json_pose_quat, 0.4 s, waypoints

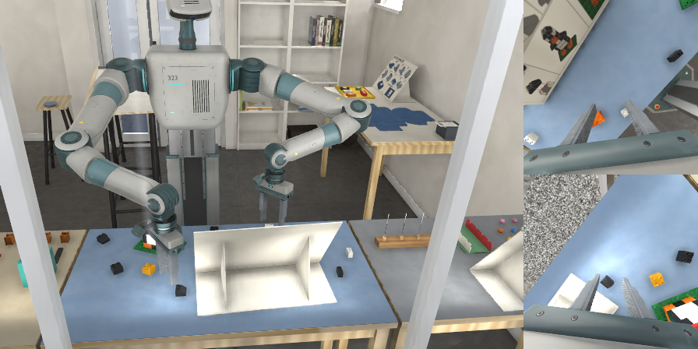R 684 -78 85, 0 0 -100, -86 -51 0, 52. L 424 279 81, 0 -1 -100, -70 -71 0, 68. Base. Camera 1714 17 934, -88 15 -45, 15 99 3
{"right": {"position": [0.684, -0.078, 0.085], "rotation": [0.002, 0.869, -0.495, -0.002], "gripper": 0.052}, "left": {"position": [0.424, 0.279, 0.081], "rotation": [0.004, 0.926, -0.379, 0.002], "gripper": 0.068}, "base": [0.000, 0.000, 0.000]}

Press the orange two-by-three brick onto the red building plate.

{"left": {"position": [0.422, 0.359, 0.049], "rotation": [0.002, 0.981, -0.193, 0.003]}}
